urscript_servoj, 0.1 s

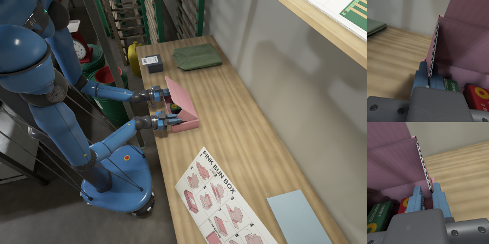R joints -38 -14 92 -94 -43 104, 497 -81 112, 99 -9 -11, -10 -99 -5, 19. L joints -21 -16 93 -106 -22 112, 525 133 112, 99 1 -10, 1 -100 4, 6. Torso joints 755. Base. Camera 324 -714 970, 18 57 -81, 95 -31 -1
servoj([-0.6668, -0.2497, 1.6123, -1.6333, -0.7545, 1.8068]) # right
rq_move(202) # right
servoj([-0.3635, -0.2764, 1.6272, -1.8499, -0.3839, 1.9489]) # left
rq_move(238) # left
set_torso([0.755])
set_base([0.000, 0.000, 0.0000])

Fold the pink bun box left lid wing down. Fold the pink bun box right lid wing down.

servoj([-0.7605, -0.3134, 1.7083, -1.5814, -0.8842, 1.7259]) # right
rq_move(94) # right
servoj([-0.3619, -0.2734, 1.6211, -1.8523, -0.3828, 1.9510]) # left
rq_move(255) # left
set_base([0.000, 0.000, -0.0006])
